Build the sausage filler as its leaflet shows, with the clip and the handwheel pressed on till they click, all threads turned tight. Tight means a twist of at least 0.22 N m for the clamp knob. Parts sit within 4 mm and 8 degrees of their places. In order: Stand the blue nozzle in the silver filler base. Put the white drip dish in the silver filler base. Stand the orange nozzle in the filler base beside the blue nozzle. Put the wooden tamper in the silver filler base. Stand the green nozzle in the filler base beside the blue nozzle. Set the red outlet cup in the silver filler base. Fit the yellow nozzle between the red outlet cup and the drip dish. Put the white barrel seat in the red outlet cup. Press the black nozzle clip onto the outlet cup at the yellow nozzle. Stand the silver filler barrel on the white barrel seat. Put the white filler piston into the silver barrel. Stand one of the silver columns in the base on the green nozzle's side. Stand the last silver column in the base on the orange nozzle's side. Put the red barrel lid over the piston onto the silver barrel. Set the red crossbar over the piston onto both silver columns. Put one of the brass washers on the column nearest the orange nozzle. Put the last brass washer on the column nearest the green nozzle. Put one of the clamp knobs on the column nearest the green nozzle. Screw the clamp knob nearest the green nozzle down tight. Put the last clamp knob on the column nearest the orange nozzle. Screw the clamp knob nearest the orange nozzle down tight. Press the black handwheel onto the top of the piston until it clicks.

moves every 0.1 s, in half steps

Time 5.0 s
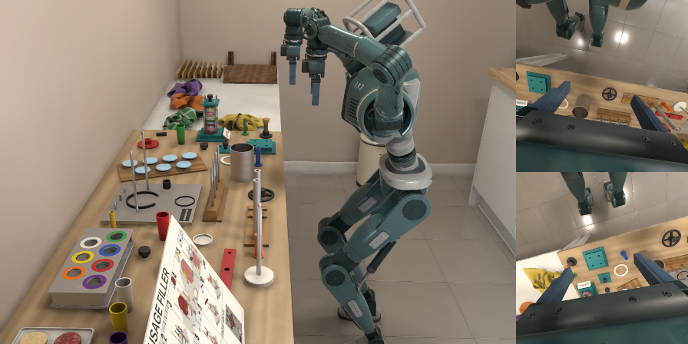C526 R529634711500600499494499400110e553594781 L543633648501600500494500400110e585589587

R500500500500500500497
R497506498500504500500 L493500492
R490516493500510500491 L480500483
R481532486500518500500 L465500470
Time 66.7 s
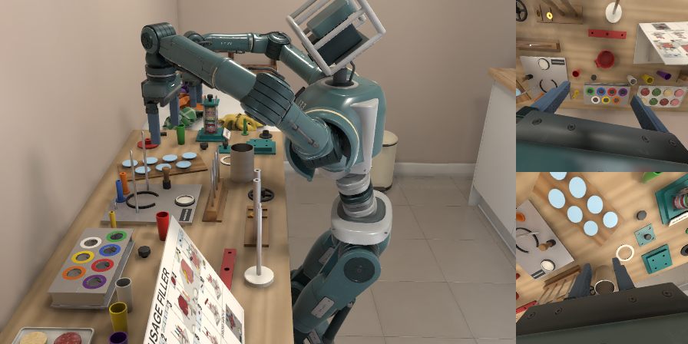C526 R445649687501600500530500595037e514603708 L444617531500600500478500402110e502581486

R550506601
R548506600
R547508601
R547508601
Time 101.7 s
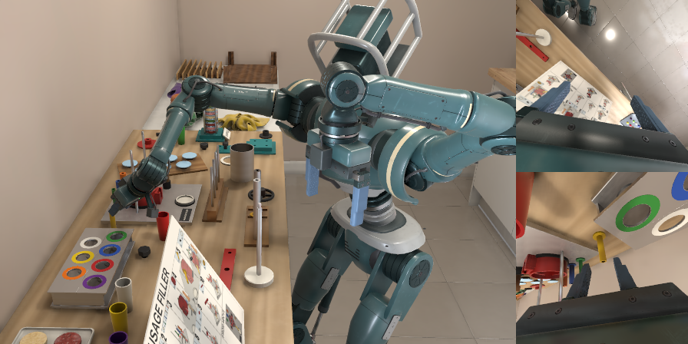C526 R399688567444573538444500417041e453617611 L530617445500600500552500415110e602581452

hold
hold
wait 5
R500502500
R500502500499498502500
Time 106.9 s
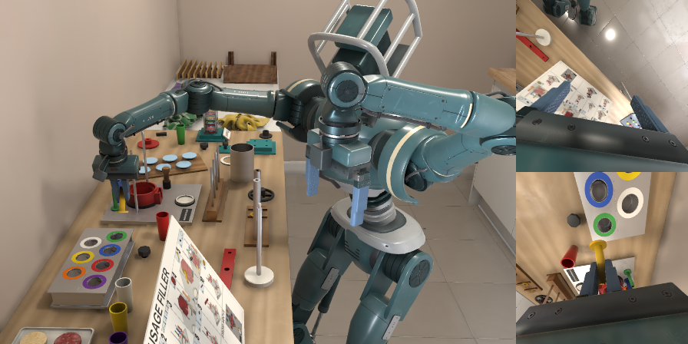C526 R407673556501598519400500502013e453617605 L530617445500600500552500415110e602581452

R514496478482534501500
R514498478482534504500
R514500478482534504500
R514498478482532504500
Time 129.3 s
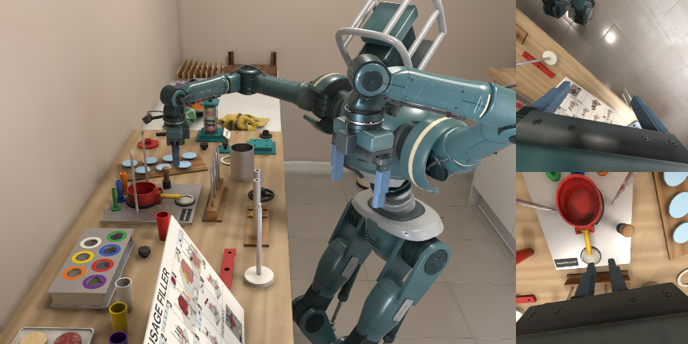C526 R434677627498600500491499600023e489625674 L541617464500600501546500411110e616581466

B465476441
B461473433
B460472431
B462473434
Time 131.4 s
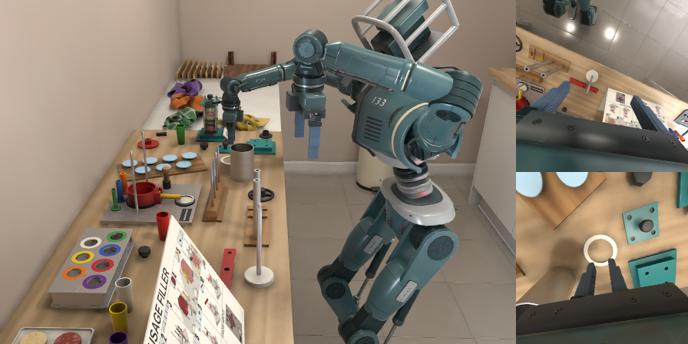C526 R473692699500600500509500600023e541629730 L524617513500600500516500401110e594581493

R500522497500494500500
R501512498
hold
hold
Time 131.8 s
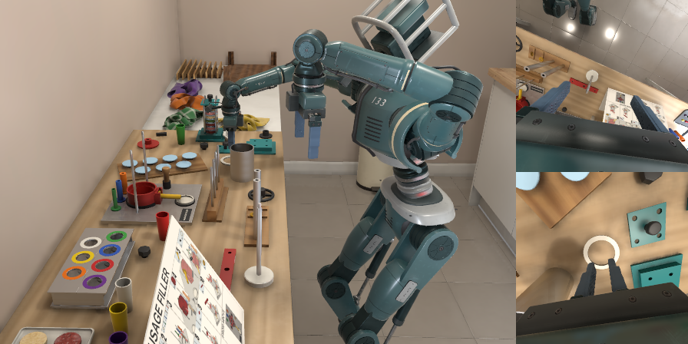C526 R473695699500600500506500600023e541630729 L524617513500600500516500401110e594581493

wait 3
R498512499500498500500
R498526499
R498540499
R500546500
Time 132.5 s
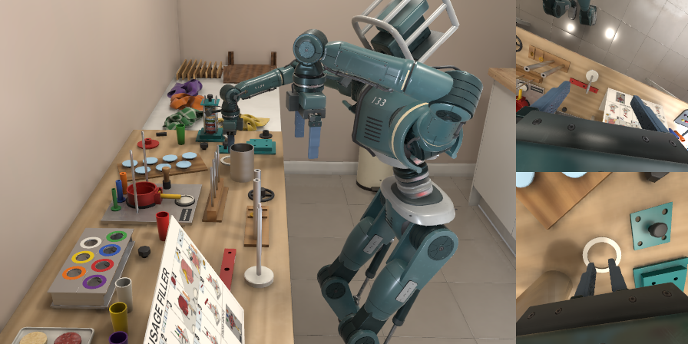C526 R472700699500600500506500600023e540631729 L524617513500600500516500401110e594581493

R500544500
R500538500
R500528500
R500520500499500502523
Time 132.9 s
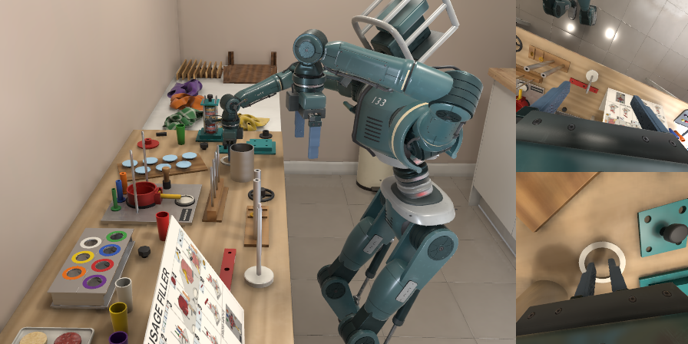C526 R472709699500600500506500600023e539634728 L524617513500600500516500401110e594581493

R500510500
R500502500500500500500
hold
hold
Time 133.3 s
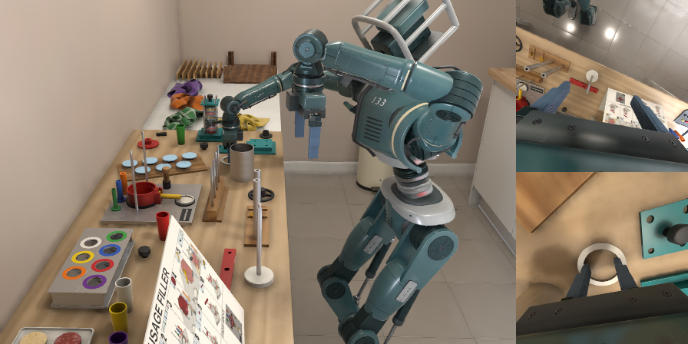C526 R472710699500600500506500600043e539634728 L524617513500600500516500401110e594581493

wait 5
R500500497
hold
hold
hold
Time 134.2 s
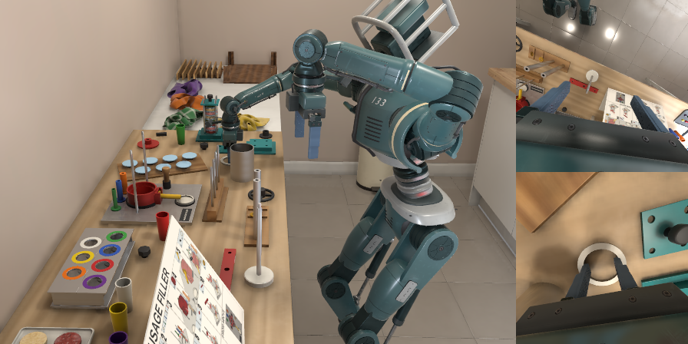C526 R472710698500600500506500600043e539634727 L524617513500600500516500401110e594581493

R500484500
R499464502
R494436501500506500500
R489418502500512500500e500470503
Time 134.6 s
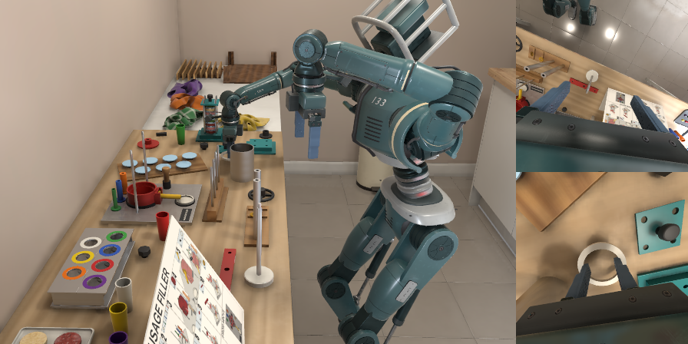C526 R472702698500600500507500600043e539632728 L524617513500600500516500401110e594581493

R480408503500522500500
R473406503500530500500
R469412502500534500500
R467414501500536500500
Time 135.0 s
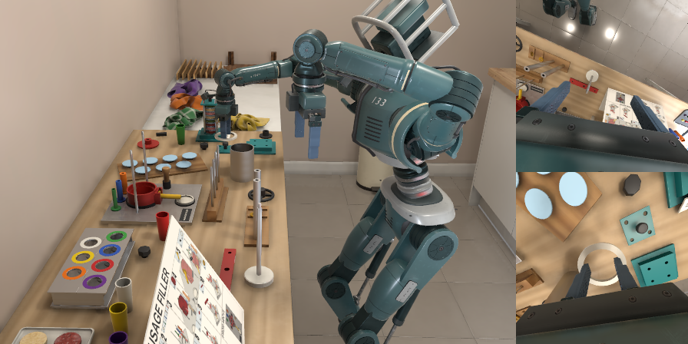C526 R467683699499600500527501596043e537626727 L524617513500600500516500401110e594581493

R469416502501536498500
R469418502501536498500
R466416502500536500500
R469418502500536500500
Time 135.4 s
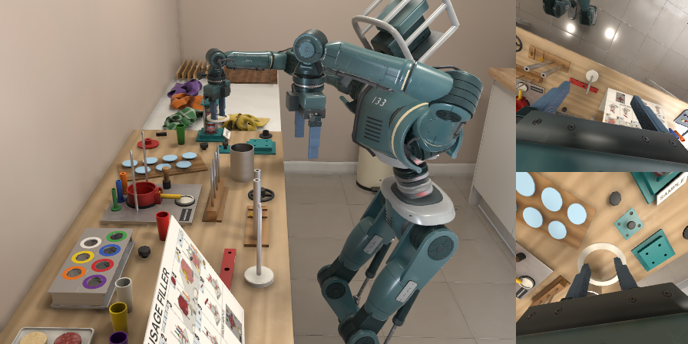C526 R460665699500600499552500586043e531620721 L524617513500600500516500401110e594581493

R472422502502534501500
R474432501502530501500
R479450502500522500500
R487470501500514500500
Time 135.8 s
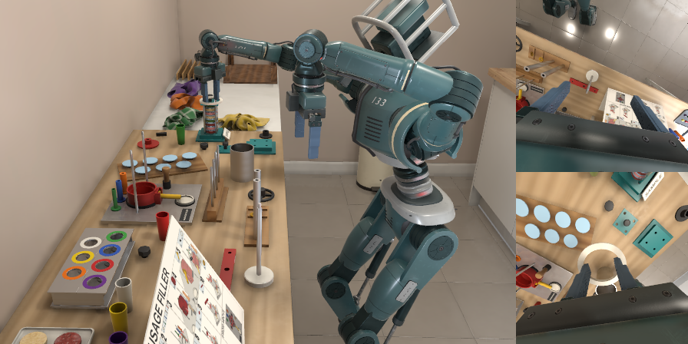C526 R454650700500600499569500572043e526614713 L524617513500600500516500401110e594581493

R494486501
R496492502500502500500
hold
R498500499
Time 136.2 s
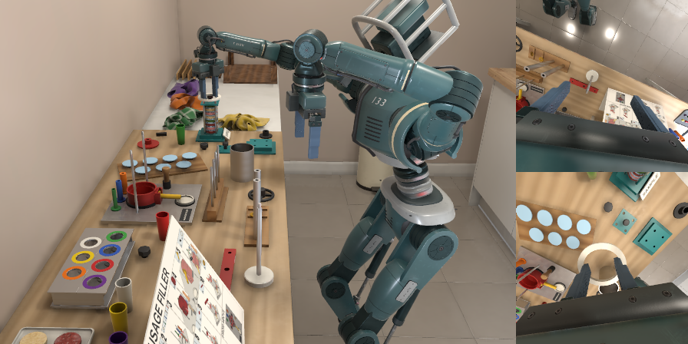C526 R454648700500600499571500570043e525613712 L524617513500600500516500401110e594581493

hold
hold
hold
B500499502
B501496509
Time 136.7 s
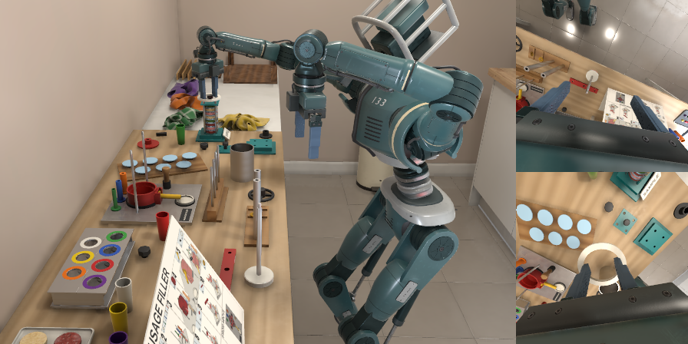C526 R453648699500600500571500571043e525613712 L524617513500600500517500401110e594581493

B501490519
R500500500 B501485530
B501480539
B502476547
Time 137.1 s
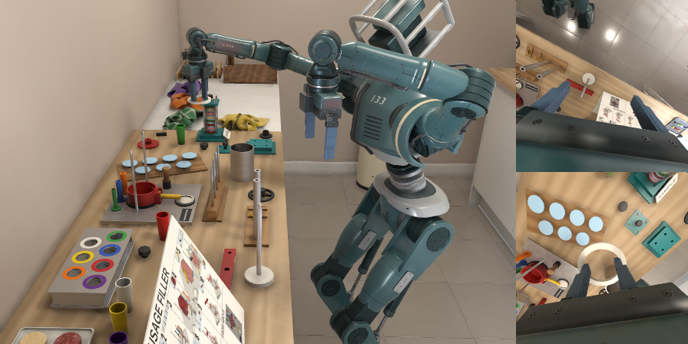C526 R444648691500600500564500577043e515613710 L532617512500600500526500403110e602581498

B503472555
B504468562
B504466567
B504465569
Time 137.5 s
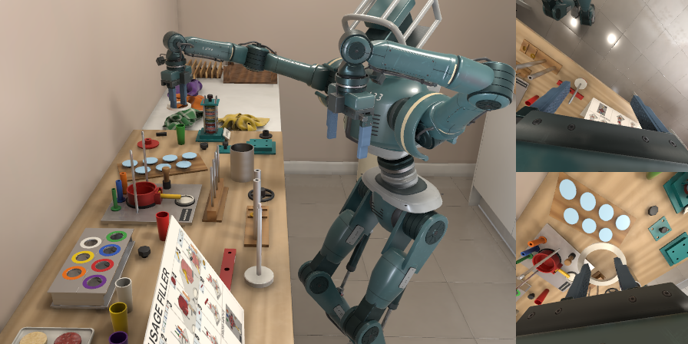C526 R428648672500600500548500588043e495613705 L548617513500600500544500410110e618581511

B504464572
B504463573
B504463573
B504464571
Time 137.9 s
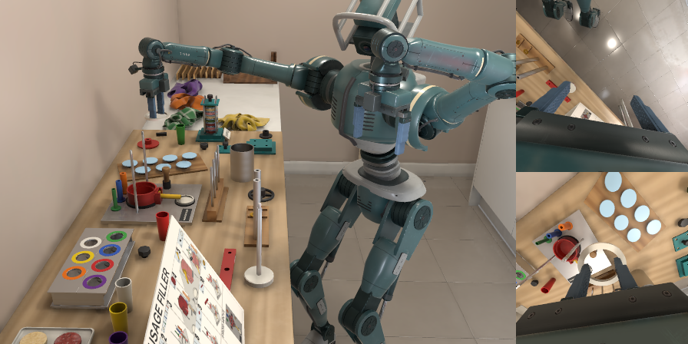C526 R414648646501600500528500596043e473613693 L566617517500600500562500422110e635581531

B504466568
B504469562
B503471556
B502475549
